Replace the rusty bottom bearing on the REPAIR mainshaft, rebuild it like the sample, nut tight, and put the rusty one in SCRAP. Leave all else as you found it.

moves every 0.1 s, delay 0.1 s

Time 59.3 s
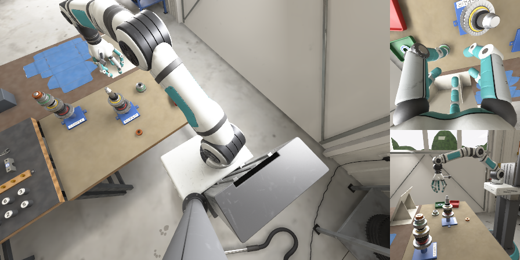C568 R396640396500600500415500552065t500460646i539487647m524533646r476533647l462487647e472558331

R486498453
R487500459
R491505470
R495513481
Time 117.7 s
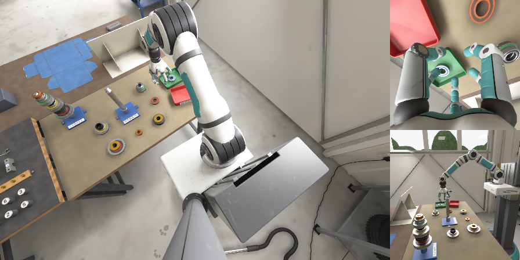C568 R447684422500600499440500580068t500458647i540487646m524534647r475534647l460487646e489563350

R521504537501514500500
R517510528501511500500
R510519517500507500500
R505527509500503500500
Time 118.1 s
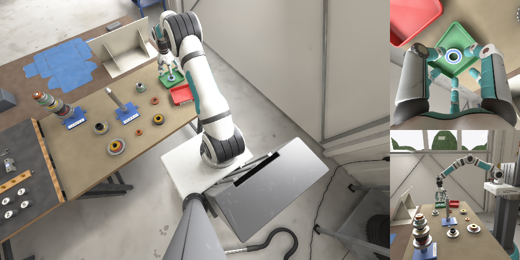C568 R456687439500600500459500591068t500458647i540487646m524534647r475534647l460487646e493573358

R502525503501501500500
R501517500
R501507499
R501502499
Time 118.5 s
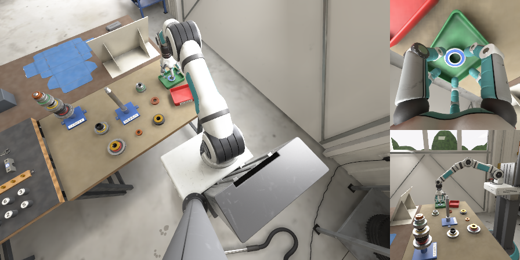C568 R458697441500600500461500592068t500458647i540487646m524534647r475534647l460487646e492580362

hold
hold
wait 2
R500503499
R500509499
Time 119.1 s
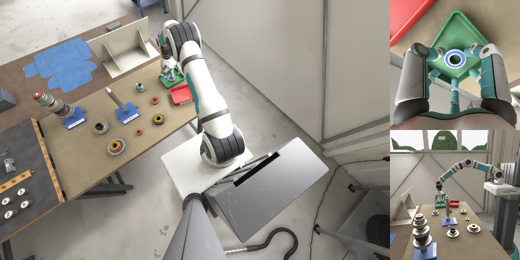C568 R458698441500600500461500592068t500458647i540487646m524534647r475534647l460487646e492580362

R500514500
R500517500
R501514499
R501509499
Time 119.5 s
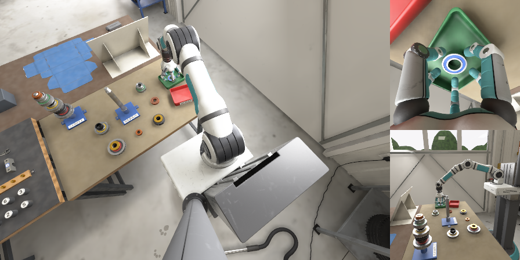C568 R457703442500600500461500592068t500458647i540487646m524534647r475534647l460487646e492584363

R501504499
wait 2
Rt500502500i499500500m499498500r501499500l501500500
Rt500505500i495502500m497496500r503496500l504501500
Rt500509500i492503500m495493500r505493500l508503500
